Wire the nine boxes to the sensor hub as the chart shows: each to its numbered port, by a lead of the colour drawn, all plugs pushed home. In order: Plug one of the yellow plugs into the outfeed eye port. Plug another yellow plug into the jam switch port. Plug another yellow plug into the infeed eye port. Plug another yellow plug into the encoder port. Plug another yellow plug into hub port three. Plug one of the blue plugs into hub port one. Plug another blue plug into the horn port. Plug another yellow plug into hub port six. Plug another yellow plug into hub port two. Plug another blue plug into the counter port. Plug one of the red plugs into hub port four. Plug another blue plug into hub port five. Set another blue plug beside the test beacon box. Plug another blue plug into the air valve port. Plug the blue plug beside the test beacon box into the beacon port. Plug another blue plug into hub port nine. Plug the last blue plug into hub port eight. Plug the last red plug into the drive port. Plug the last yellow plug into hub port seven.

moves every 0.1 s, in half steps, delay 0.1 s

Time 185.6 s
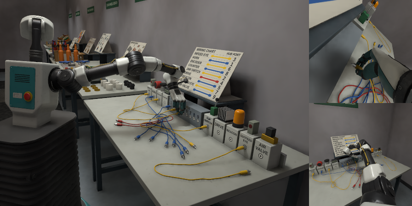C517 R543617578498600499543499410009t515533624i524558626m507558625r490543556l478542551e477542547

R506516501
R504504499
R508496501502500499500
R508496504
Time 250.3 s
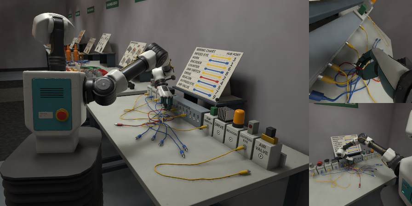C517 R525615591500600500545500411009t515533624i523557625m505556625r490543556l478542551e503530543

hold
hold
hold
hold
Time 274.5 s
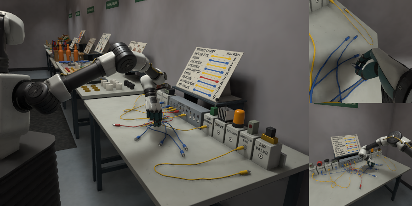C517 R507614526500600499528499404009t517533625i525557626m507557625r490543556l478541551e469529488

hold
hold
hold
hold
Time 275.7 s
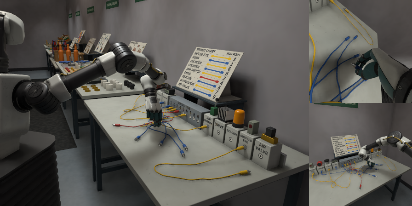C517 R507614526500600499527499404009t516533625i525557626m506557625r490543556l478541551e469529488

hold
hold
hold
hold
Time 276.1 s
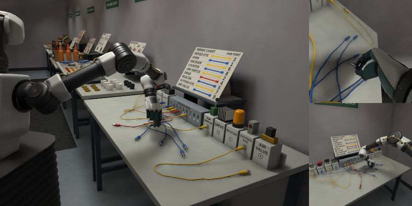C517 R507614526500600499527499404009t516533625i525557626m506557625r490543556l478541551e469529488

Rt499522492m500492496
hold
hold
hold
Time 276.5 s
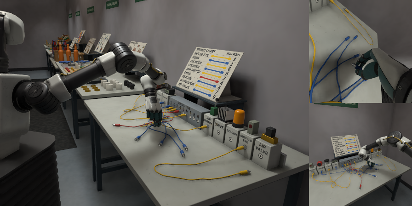C517 R507614526500600499527499404009t515533625i525557626m507557625r490543556l478541551e469529488

hold
hold
hold
hold
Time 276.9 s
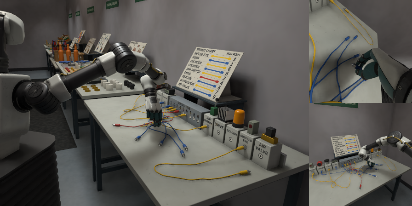C517 R507614526500600499527499404009t515533625i525557626m507557625r490543556l478541551e469529488

hold
hold
B501499501
B506494505
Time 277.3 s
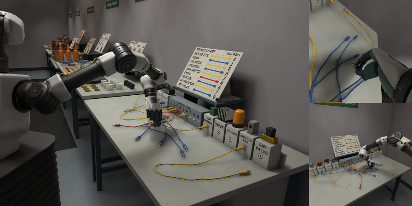C517 R507614526500600499528499404009t515533625i525557626m507557625r490543556l478541551e469529488

B515486512
R502502503501500502500 B525477519
B534470526
R503502505t504521492m499489495 B540465530
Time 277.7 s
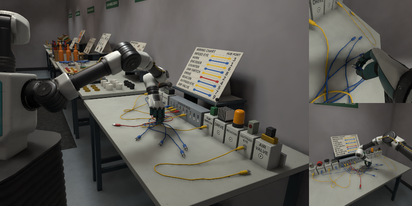C517 R511614535500600500531500405009t513533624i524556626m507558626r490543556l478541551e474529497

B543463533
B542463533
B538467530
B532472525
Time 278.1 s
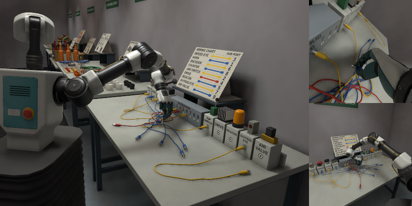C517 R524615568500600499541500409009t513533624i524556625m508559626r490543556l478541551e489529522

Rt505522492m498489494 B524479518
B514488511
hold
hold
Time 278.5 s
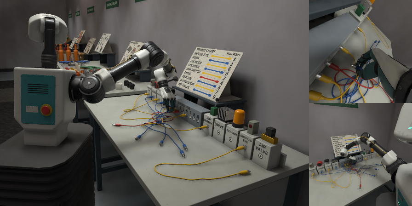C517 R528615583499600499545500411009t513533624i524556625m507558625r490543556l478541551e497528537

R495494493502500499500
Rt506522492
hold
hold
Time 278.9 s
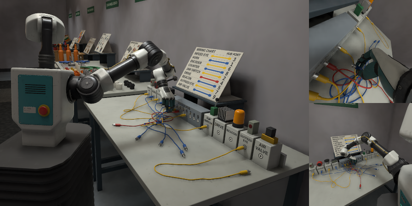C517 R527614582500600500545500411009t514533624i524556625m507558625r490543556l478541551e497529537

R497494500
hold
hold
hold
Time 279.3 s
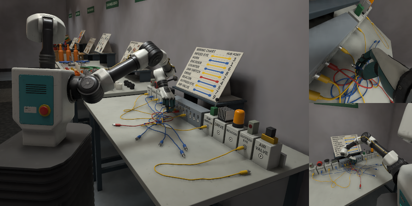C517 R527614582500600500545500411009t515533624i524556626m507558625r490543556l478541551e497529537

hold
R525496507500506503500
R552498515498510504500
R565518520498512504500
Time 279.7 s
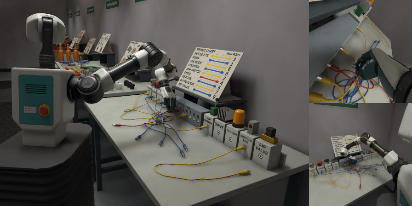C517 R530614583499600500543500409009t515533624i524556626m507558625r490543556l478541551e497530538

R563534520500512503500
R540528511
R514508502500502500500
hold
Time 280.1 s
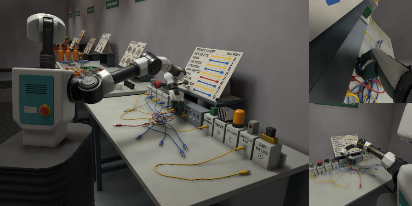C517 R541620587496600498537500407009t515533624i524556626m507558625r490543556l478541551e496541546

hold
R496496498502500499500
hold
R499496498t506522492i497488495m499490496
R502496499500502500500
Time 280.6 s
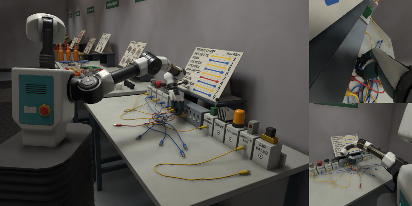C517 R541620587496600499537500407009t515533624i524556626m507558625r490543556l478541551e496541546

R508496501498504501500
R511496505
R511496505
R507496503
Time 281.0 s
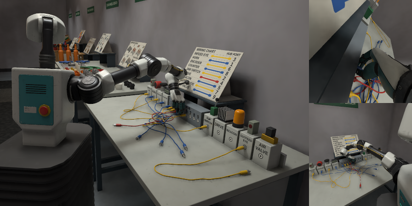C517 R542620587496600498535500406009t515533624i524556626m506558625r490543556l478541551e496544548

R507496500
R507496500
hold
hold
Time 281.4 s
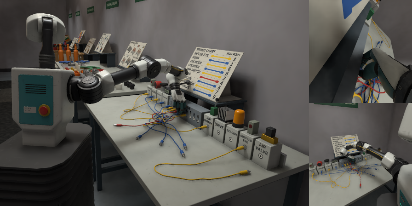C517 R544620588495600498535500406009t514533624i524556625m506558625r490543556l478541551e495546549

hold
hold
Rt508523492i497488495
Rt509527490i496486494m499488494
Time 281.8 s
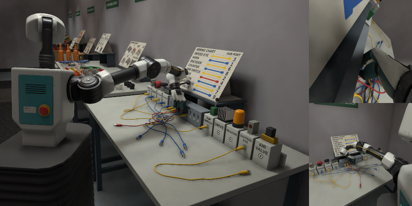C517 R544620588495600498535500406009t514533624i524556625m506558625r490543556l478541551e495547549

R504496499t509528489m499487494
R506496501
R508496501
R511496502m499487493
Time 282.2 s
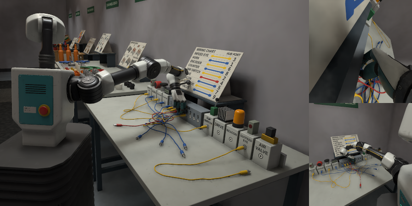C517 R544620588495600498535500406008t513533625i522556625m506558625r490543556l478541551e495547550

R512496504
R512496504
R510496503
R508496501
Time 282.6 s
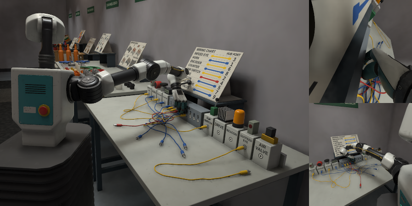C517 R545620589495600498535499406008t513533625i522556625m506557625r490543556l478541551e495550551

R508496501
hold
Rt512528488i499486494
R507496500
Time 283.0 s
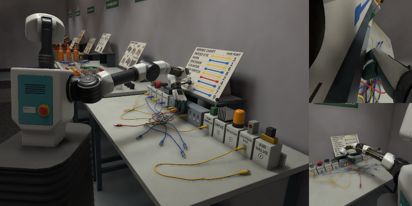C517 R545620589495600497535499406008t512533624i522556625m506557625r490543556l478541551e495551551

R503496498504500495500
R499496496504500492500
R494496495505500489500
R494496495
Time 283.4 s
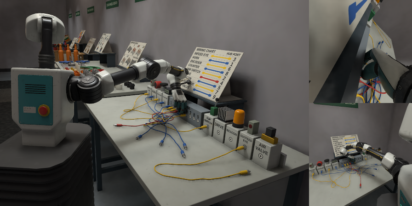C517 R545620589497600499535500406008t514533624i524555625m506557625r490543556l478541551e495548550

R494496495
R497496495500502497500
hold
hold
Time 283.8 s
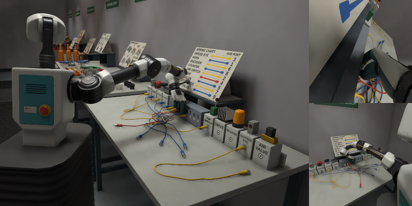C517 R545620589500600500535500406008t515533625i524555625m506557625r490543556l478541551e495545549

Rt508525491i497488495m500490495
Rt504511497i499495498m500496498
R498496497t500499500i500501500m500501500
Rt500497500i500503500m499503500
Rt500496500i500505500m499505500
Rt501497499i500507500m500506500r500499502l500500502
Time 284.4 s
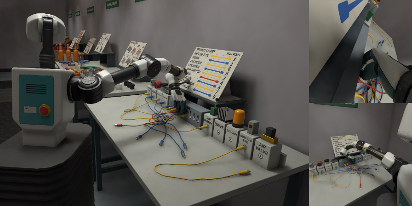C517 R545620589501600500535500406012t514530625i524557625m506559625r490543556l478541551e495545549

Rt501499500m500507501r500498506l500499503
Rt501501500m501507501l501498506
Rl501498505
R496498498m501504501r500500502l500500503
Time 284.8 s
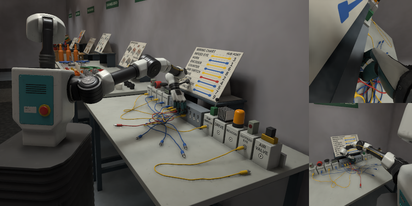C517 R545620589501600500535500406020t515528624i524564625m506563624r490541560l478541554e495545549

R496496498t500501500r500500502l500500502
R496484498r500500502l500500502
R496468498m500502501r500500502
R474458487501496502500m499499501r500500502
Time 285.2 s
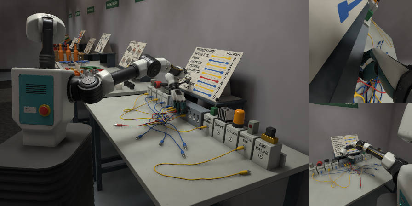C517 R545619589501600500535499406021t515529625i524564625m507567625r490541564l478539558e495544549

R444458473501492502500m499497500
R425466462500490500500
R411478457500488500500m500498499
R415490459498488501500
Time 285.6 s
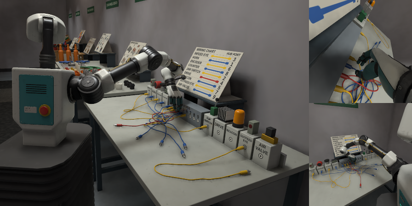C517 R536612585500600500539500408020t515529625i524564625m506565626r490540566l478539559e497532540

R447496473
R480498489498498501500
hold
hold
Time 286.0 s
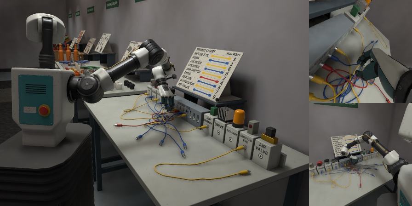C517 R525611579500600500544500410019t515529625i524564625m506564625r490540566l478539559e498527534

hold
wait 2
R497496500
hold
hold
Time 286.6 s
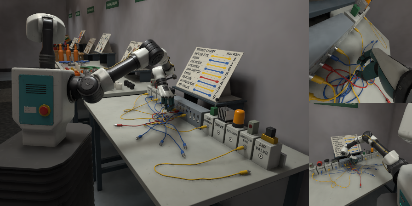C517 R525611579500600500544500410019t515529625i524564625m506564625r490540566l478539559e498527534

hold
R488496501500512500500t500498500i500502500m500501500
R475496503500526500500
R451498507500550500500m500501500
R431498509502572499500
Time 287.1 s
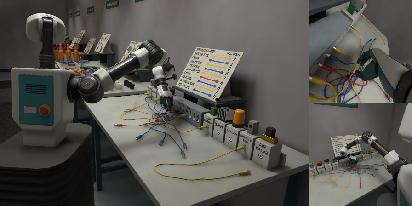C517 R524611580500600500539500408021t515529625i524565625m506565625r490540566l478539559e497527536

R421498509500586500500
R421498509500588500500
R422498511501588502500
R419498510501588502500
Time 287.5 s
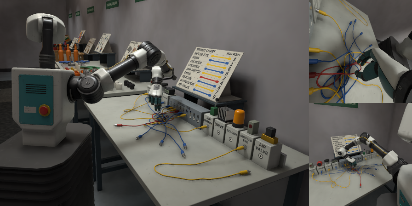C517 R509612582501600500483500402023t515528625i524566625m506566625r490540566l478539559e495529540

R419498510501588502500
R418498511501588502500
R419498510501588502500
R419496510501588502500
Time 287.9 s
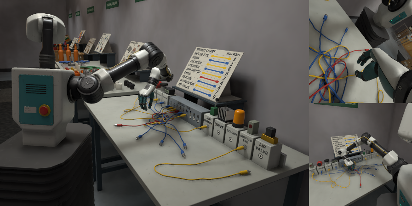C517 R493612584501600500429500430023t515528625i524566625m506566625r490540566l478539559e498530536

R419496510501588502500
R418498511501588502500
R418498511503588500500
R422496511503584500500
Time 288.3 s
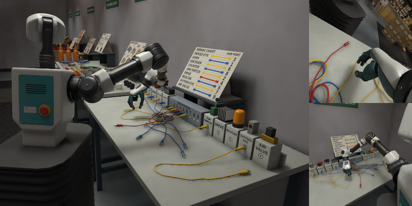C517 R477612587501600499401501484023t515528625i524566625m506566625r490540566l478539559e504531525

R437496508503566500500
R459496504502542503500
R480496502501520502500
hold
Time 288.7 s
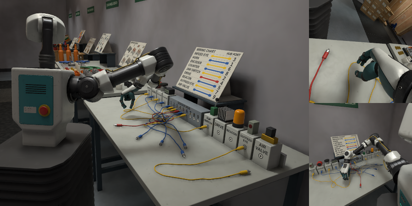C517 R464612588500600499404501529023t515528625i524566625m506566625r490540566l478539559e509534516

hold
R496496498503500500500
hold
hold
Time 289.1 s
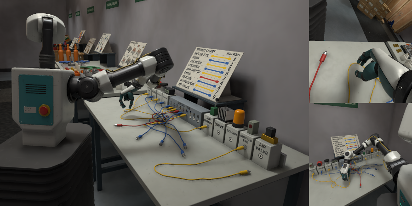C517 R464612589500600499405500532023t515528625i524566625m506566625r490540566l478539559e509534515

B497499498
R499498498 B489496494
B477492487
B466488481
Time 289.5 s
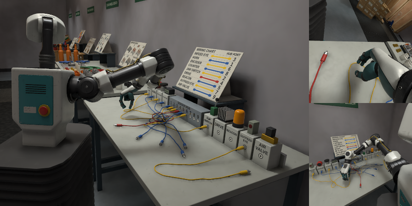C517 R465613587500600500406500533023t515528625i524566625m506566625r490540566l478539559e510535512

B457485475
B451483472
B448482470
B449482471
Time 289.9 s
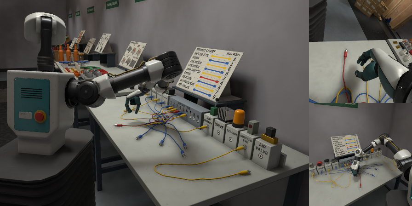C517 R477612563500600500408500539023t515528625i524566625m506566625r490540566l478539559e517535485

B453484473
B460486477
B469489482
B481493489
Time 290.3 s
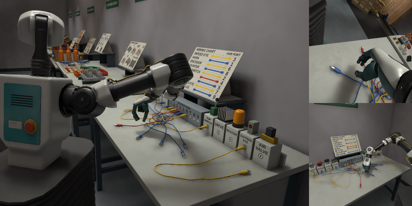C517 R487612537500600500411500546023t515528625i524566625m506566625r490540566l478539559e521534455

hold
hold
hold
hold
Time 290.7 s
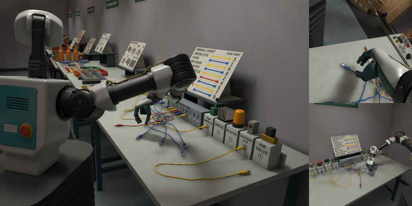C517 R490612528500600500413500548023t515528625i524566625m506566625r490540566l478539559e522534447

hold
hold
hold
hold
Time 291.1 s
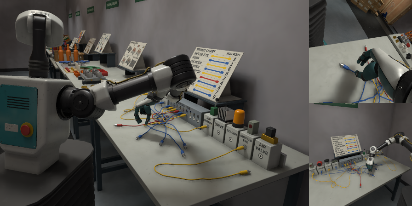C517 R491612528500600500413500548023t515528625i524566625m506566625r490540566l478539559e522535447

R491522487
R484546474500502500500
R480568468
R482572471
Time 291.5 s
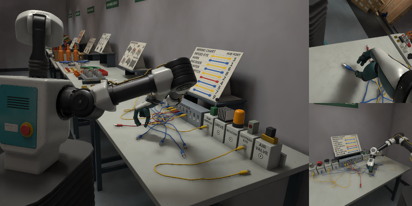C517 R489617526500600500413500549023t515528625i524566625m506566625r490540566l478539559e524539446

R486558480
R493534493
R496512498
hold
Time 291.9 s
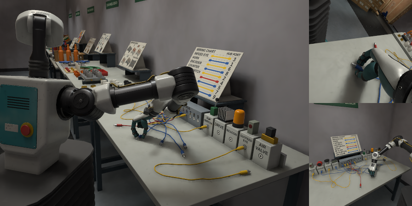C517 R487629522500600500413500549023t515528625i524566625m506566625r490540566l478539559e525544446

hold
R497500495t500506500i500495500m500495500
R495498493
Ri499495500m500495500
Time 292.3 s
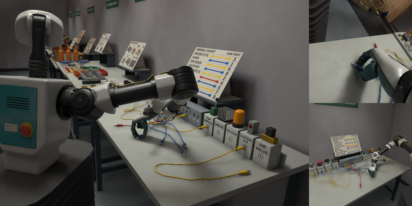C517 R487630522500600500413500549023t515528624i524566625m506565625r490540566l478539559e525544446

R495500496t501506500i499495500m500495500
Rt501506500i500495500m500495500
R496502498t501505500i500494500m500495500
Rt502508498i500498499m500498499
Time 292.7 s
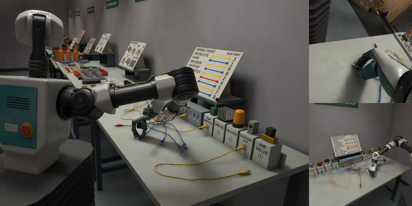C517 R487629521500600500413500549012t514531625i524559626m506558626r490540566l478539559e526545445

Rt503517494i499495497m500495497r500500498l501500498
Rt504525491i498492496m500492495r500500497
Rt504525490i498491496m499491495r500500497l501500497
Rt503524491i498489496m499490495r500500497
